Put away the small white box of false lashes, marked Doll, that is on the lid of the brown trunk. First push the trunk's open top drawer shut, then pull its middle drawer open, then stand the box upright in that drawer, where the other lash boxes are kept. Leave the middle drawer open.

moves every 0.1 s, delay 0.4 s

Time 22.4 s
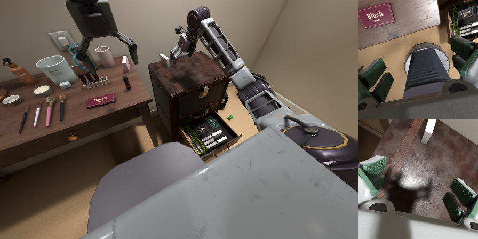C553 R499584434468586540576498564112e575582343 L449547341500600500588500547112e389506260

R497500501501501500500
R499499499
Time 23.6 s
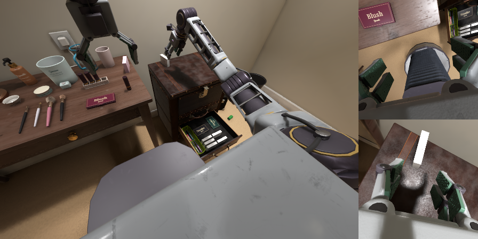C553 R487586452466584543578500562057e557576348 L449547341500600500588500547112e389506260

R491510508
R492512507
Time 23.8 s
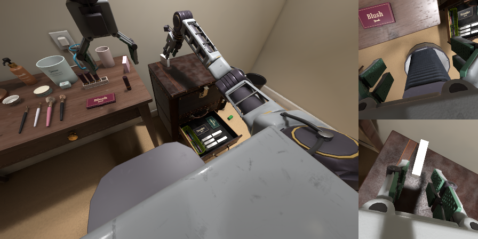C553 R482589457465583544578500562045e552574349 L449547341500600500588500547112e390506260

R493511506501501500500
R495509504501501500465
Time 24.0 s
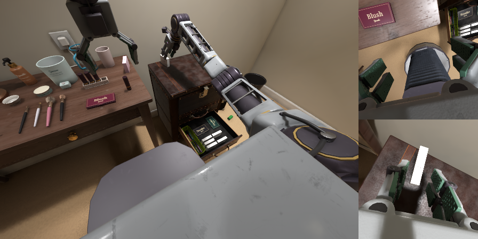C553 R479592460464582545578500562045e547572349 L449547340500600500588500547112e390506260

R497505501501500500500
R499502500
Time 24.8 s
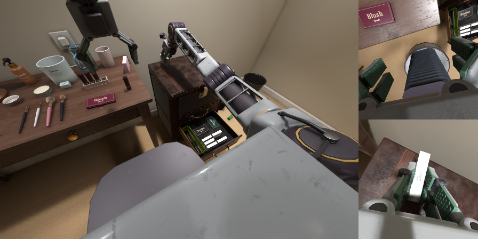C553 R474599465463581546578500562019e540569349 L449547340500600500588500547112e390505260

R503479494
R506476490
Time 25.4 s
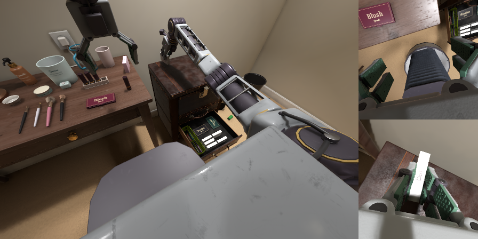C553 R475593464464581547578500562019e541569349 L449547340500600500588500547112e390506260

hold
hold
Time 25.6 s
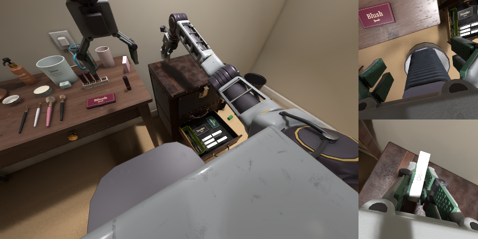C553 R477589462464580547579499562019e544570349 L449547340500600500588500547112e390506260

R508498488500498500500
R517498478500496500500
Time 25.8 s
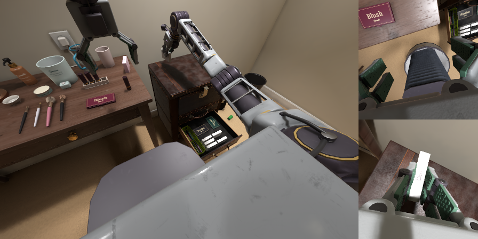C553 R478588460463580547578500562019e547571349 L449547340500600500588500547112e389506260

R524498470500494500500e537520494
R526497465500493500500e541519491
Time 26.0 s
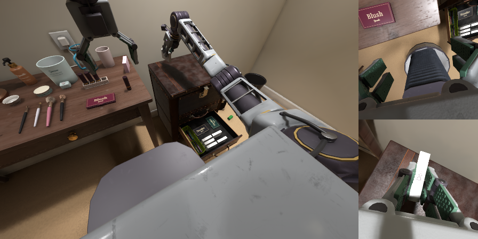C553 R478588460463581546578500562019e547571349 L449547340500600500588500547112e390506260

R529498461500492500500e543519488
R532498458499491500500e545517485
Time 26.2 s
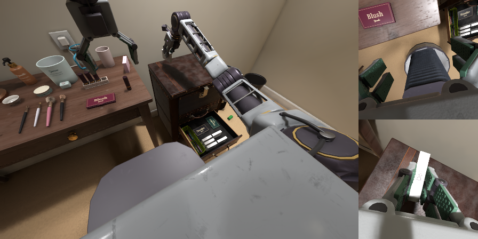C553 R481588457463581546577499563019e549573349 L449547340501600500588500547112e390506260

R534498456499491500500
R534498456499490500500
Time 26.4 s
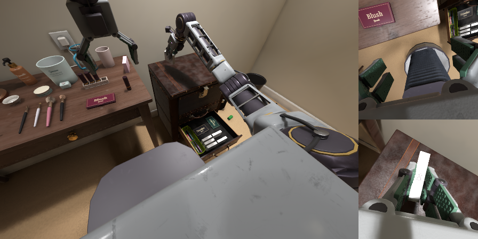C553 R486588451461580545575499567019e558578347 L449547340500600500588500547112e389506260

R533498456499490500500
R533498456499491500500
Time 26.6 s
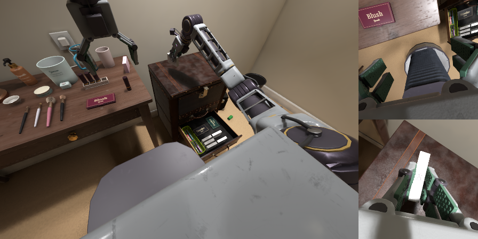C553 R492588442458580543571499571019e568583344 L449548340500600500588500547112e389506260

R532498458499491500500
R529498462499492500500
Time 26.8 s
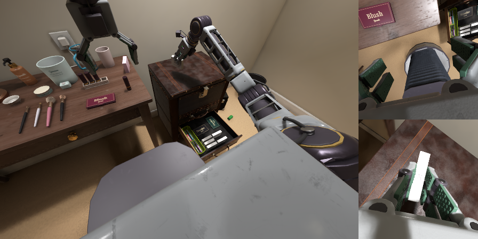C553 R499588433456580540566499575019e579586340 L449547341500600500588500547112e389506260

R526498466499493499500
R523498469499493499500e530490479
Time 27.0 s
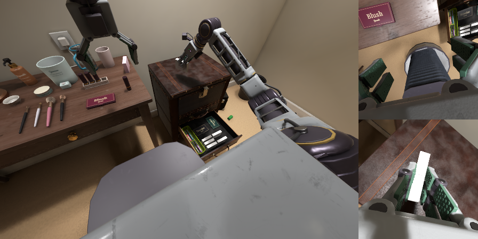C553 R506588424453580537561499579019e589588335 L449547341500600500588500547112e389506260

R520498472499493500500e527490480
R519498473499494500500e517502481
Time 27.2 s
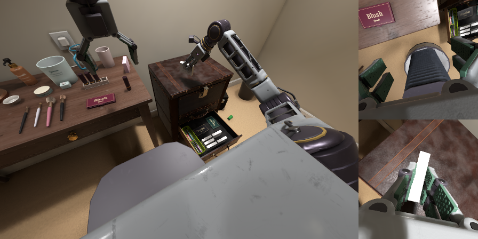C553 R513588415451580534556499583019e599588329 L449547341500600500588500547112e389506261

R519498473500495500500e510512481
R520498472500495499500
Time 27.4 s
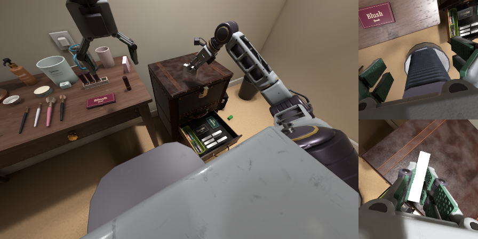C553 R518588408450580532552499585019e606586324 L449547341500600500588500547112e389506261

R520499472499494499500
R522500470499493500500
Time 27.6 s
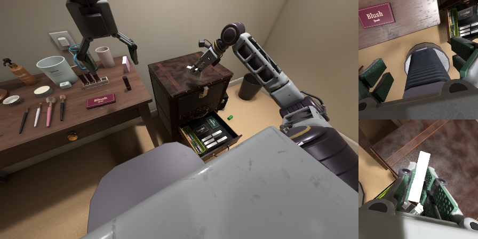C552 R523588403448580529548500588019e613584319 L449547341500600500588500547112e389506261

R525503466499492500500
R528509463500490499500
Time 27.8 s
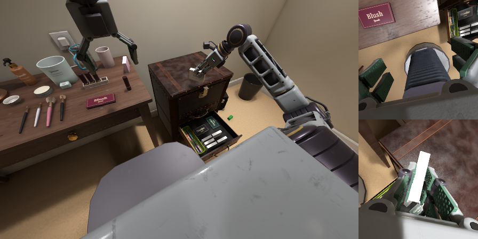C552 R526588399447580528546499589019e615586315 L449547341500600500588500547112e389506261

R528519464499487499500
R526530468499485499500
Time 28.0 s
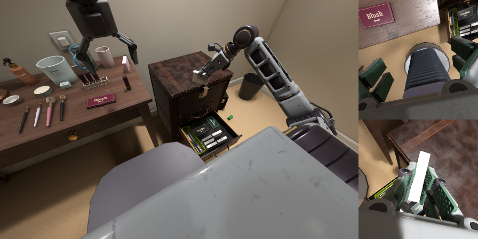C552 R532588392446580525541499591019e617589310 L449547341500600500588500547112e389506261

R520542477499484499500
R514549485499484500500
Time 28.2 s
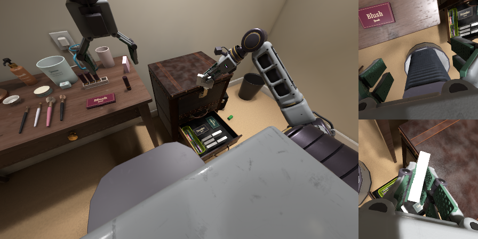C552 R537589384444580522536499593019e618594304 L449547341500600500588500547112e389506261

R508552493499485500500
R504553498500486499500
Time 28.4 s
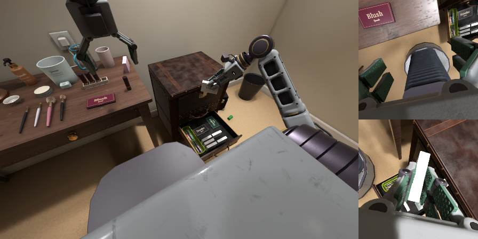C552 R543594377443580516526499596019e618601296 L449547341500600500588500547112e389506261

R503553500501487499500
R503553500501487500500
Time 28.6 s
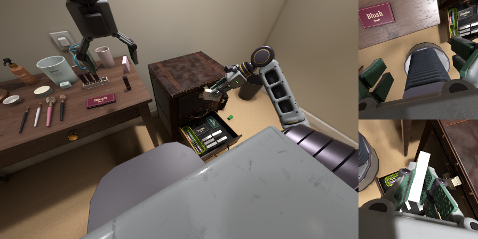C552 R547604373441581509515500599019e617605289 L449547341500600500588500547112e389506261

R503553500500487500500
R502552501500487499500
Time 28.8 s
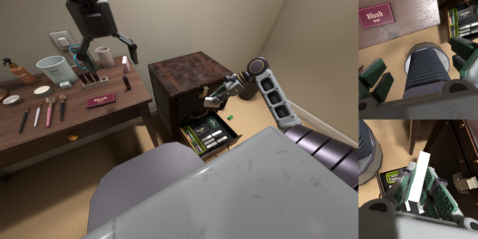C552 R548616372440580502504500600019e616608285 L449547341500600500588500547112e389506261

R502552501501487499500
R503552501501487500500
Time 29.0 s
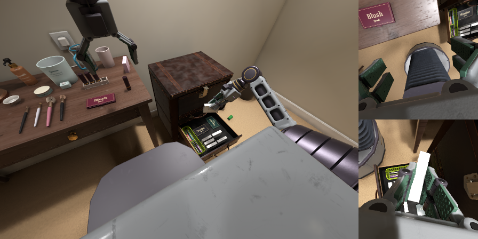C552 R549628372441581496494500600019e616609284 L449547341500600500588500547112e389506261

R503552501501487500500
R503552501501488499500
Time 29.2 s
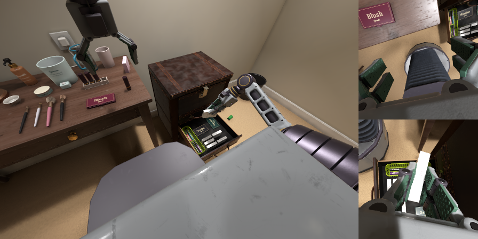C552 R549640373441580490483501599019e615610284 L449547341500600500588500547112e389506261

R502552502501489499500
R501551503501491500500
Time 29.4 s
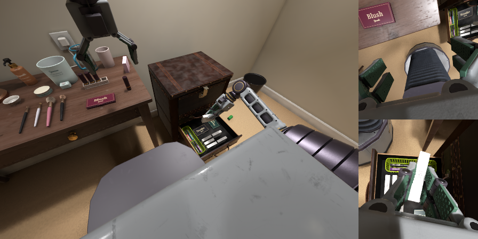C552 R550648373443581485476501597019e614610286 L449547341500600500588500547112e389506261

R499546504501495500500
R498540504501498499500
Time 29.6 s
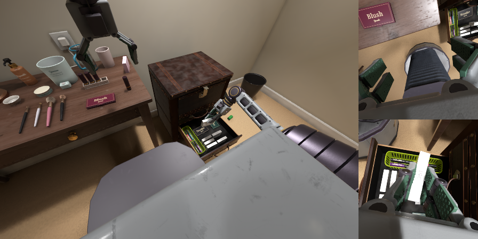C552 R550663373445580478464500593019e612611289 L449547341500600500588500547112e389506261

R499534502
R499531500
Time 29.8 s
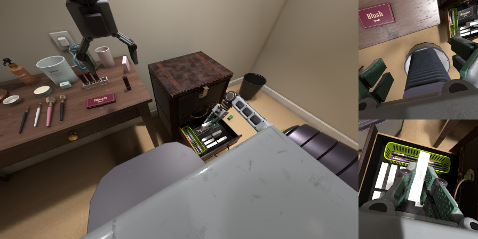C552 R551675374447580474456500590019e609612292 L449547341500600500588500547112e389506261

R500528500
R499527499
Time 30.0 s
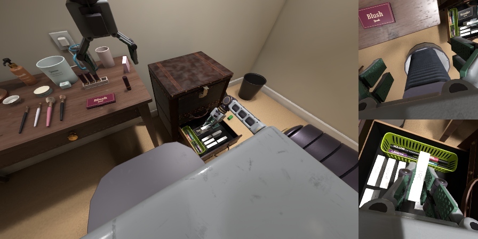C552 R551685375447580472453500588019e605614295 L449547341500600500588500547112e389506261

R500520499
R500513499
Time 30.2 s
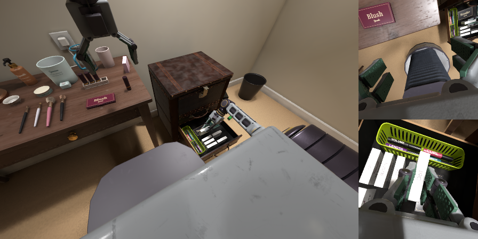C552 R550693375448581472453500588019e601616297 L449547341500600500588500547112e389506261

R500505500
hold
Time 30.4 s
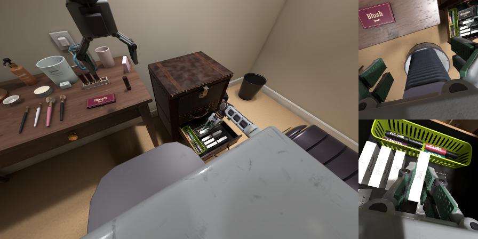C552 R550699376448581472453500588019e599618298 L449547341500600500588500547112e389506261

hold
hold
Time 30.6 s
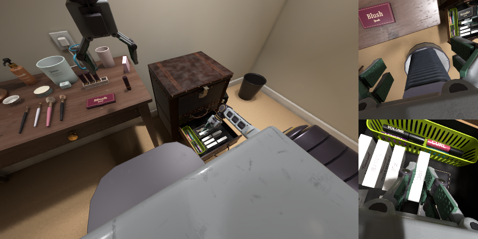C552 R550704375448581472453500588019e596619299 L449547341500600500588500547112e389506261

hold
hold
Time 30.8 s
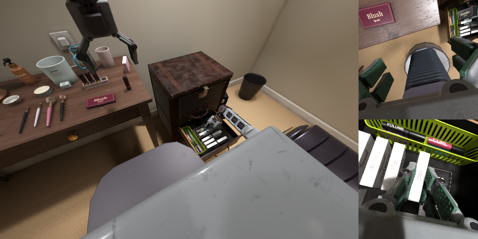C552 R550705375448581472453500588019e595619299 L449547341500600500588500547112e389506261

R501498500
hold
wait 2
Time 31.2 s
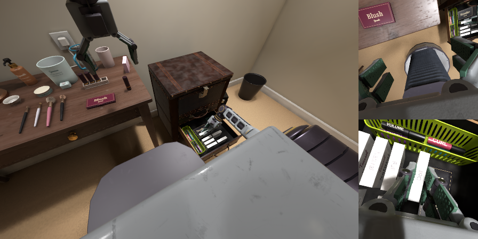C552 R550705375448581473453500588019e595619299 L449547341500600500588500547112e389506261

R499499500
R500501500
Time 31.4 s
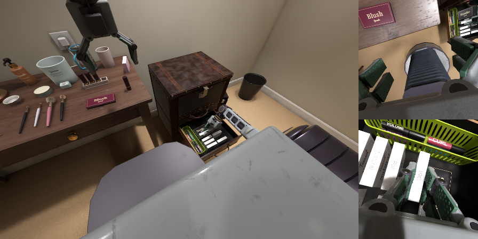C552 R551705376448581473453500588019e595619299 L449547341500600500588500547112e389506261

R500502499
R500503499
R499503499
R499503499
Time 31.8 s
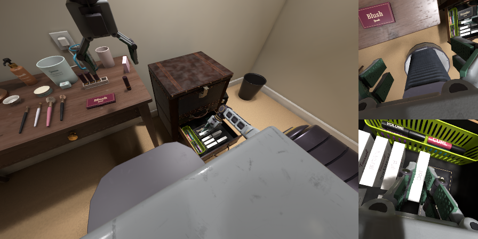C552 R551705376448581473453500588019e595619300 L449547341500600500588500547112e389506261

R500503499
R500498499
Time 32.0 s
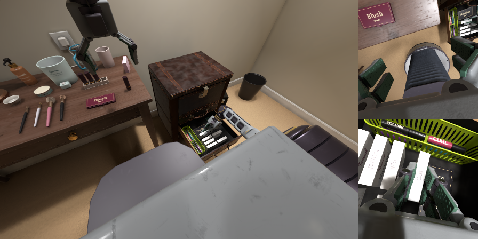C552 R551706376448581473453500588019e595619300 L449547341500600500588500547112e389506261

hold
hold
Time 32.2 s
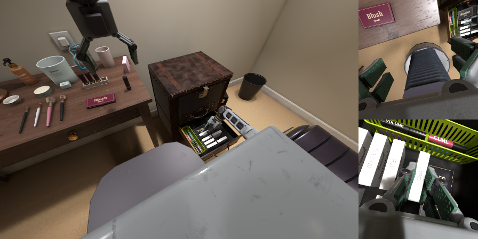C552 R550707376448581473453500588019e594620300 L449547341500600500588500547112e389506261

hold
hold
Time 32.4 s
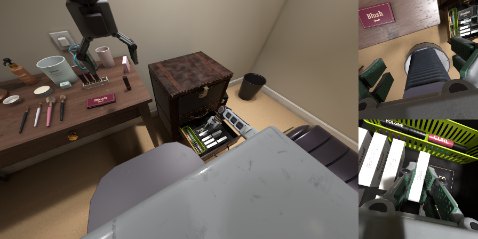C552 R550707376448581472453500588019e594620301 L449547341500600500588500547112e389506261

hold
R500498499500500500510
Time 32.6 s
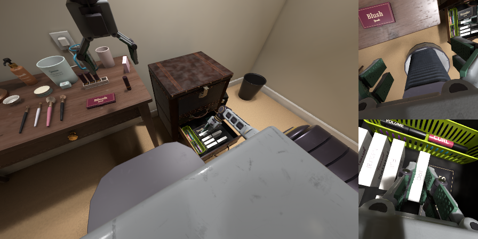C552 R551707376448581473453500588019e594620300 L449547341500600500588500547112e389506261

R500498499500500500508
hold
hold
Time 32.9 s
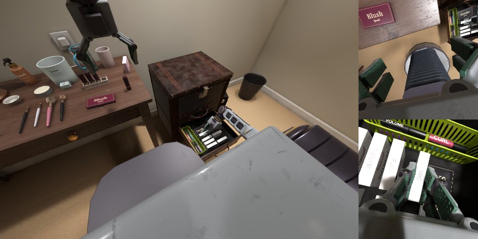C552 R550707376448581473453500588019e594620300 L449547341500600500588500547112e389506261

R500493500
R500485500
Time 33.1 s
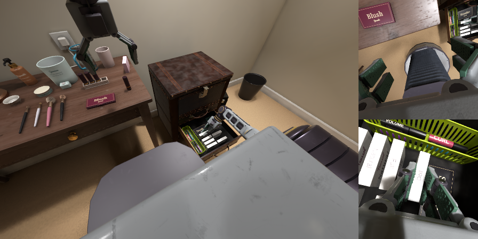C552 R550707376448581473453500588023e594620300 L449547341500600500588500547112e389506261

R500477500
R500472499
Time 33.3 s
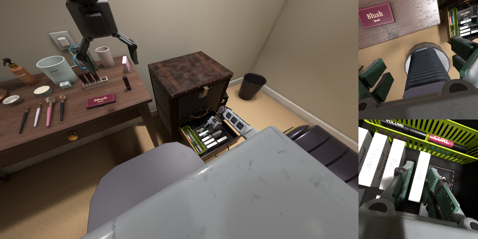C552 R550707376448581473453500588029e594620300 L449547341500600500588500547112e389506261

R501466497500500500540
R502460495500500500540
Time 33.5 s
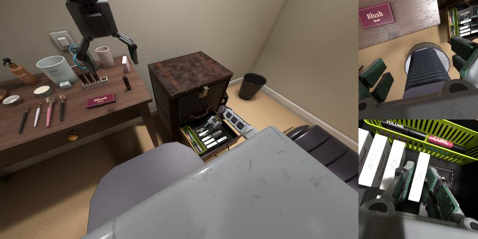C552 R550706376448581473453500588027e595619300 L449547341500600500588500547112e389506261

R506455489500500501540
R510454480499500501540
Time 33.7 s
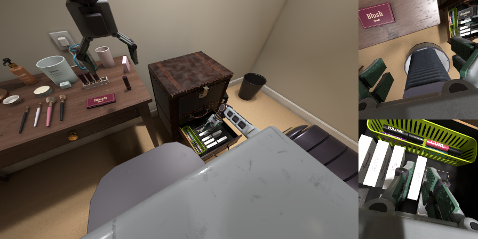C552 R550701376448581473453500588027e597619299 L449547341500600500588500547112e389506261

R512457476499500500540
R511462478499500500536
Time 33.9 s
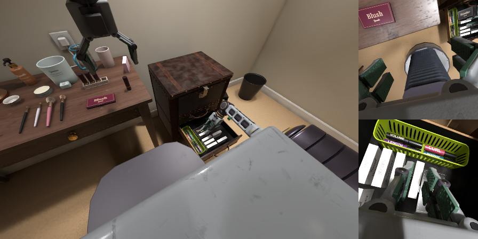C552 R551693375448581473454500589031e600617297 L449547341500600500588500547112e389506261

R509469482
R507477487499499501500
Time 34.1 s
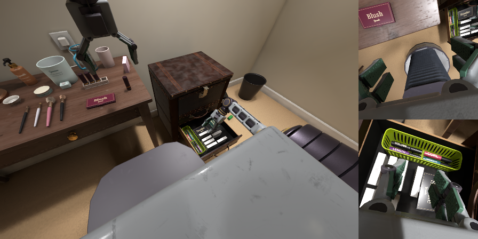C552 R552684372448581473454499589067e605615294 L449547341500600500588500547112e389506261

R504487492
R501494496
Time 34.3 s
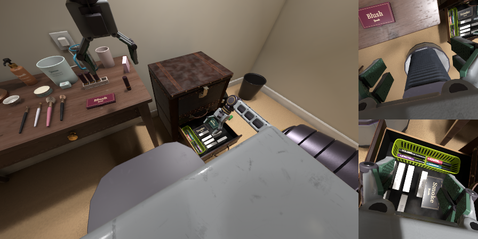C552 R555675367448581474454500589099e612612288 L449547341500600500588500547112e389506261

hold
hold
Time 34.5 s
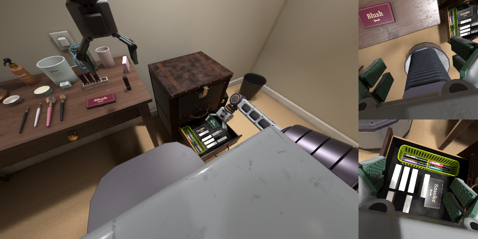C552 R557669364448581473454500589112e615609284 L449547341500600500588500547112e389506261

hold
hold
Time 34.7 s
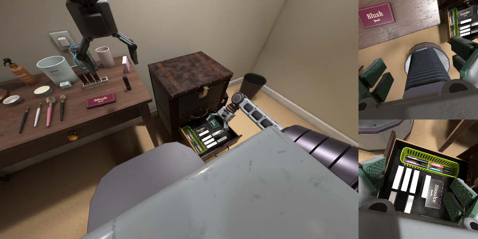C552 R557667363448581473454500589112e617608283 L449547341500600500588500547112e389506261

hold
hold
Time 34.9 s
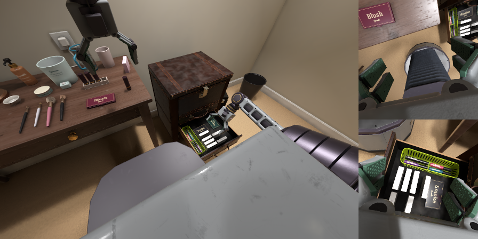C552 R557667363448581473453500588112e617608283 L449547341500600500588500547112e389506261

hold
R500498499
